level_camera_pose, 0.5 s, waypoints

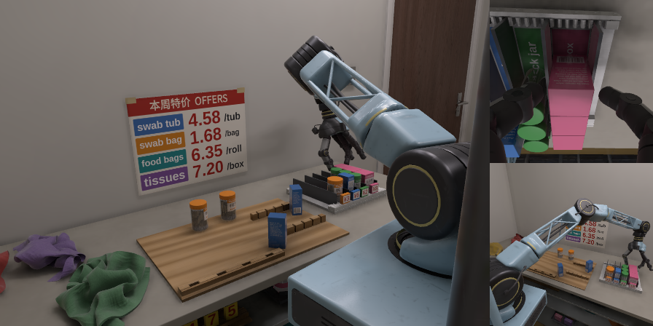R 348 400 1341, 16 97 -19, 83 -3 55, 62, tips 0 -44 176, 30 107 170, 0 42 178, -30 108 170. Camera 499, -1 28 96, 100 4 0
R587600585516597481583497555062t500500500i500500500m500500500r500500500

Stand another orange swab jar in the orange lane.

R570586575514598484537510592065t500499500i500517488m500501500r500516488
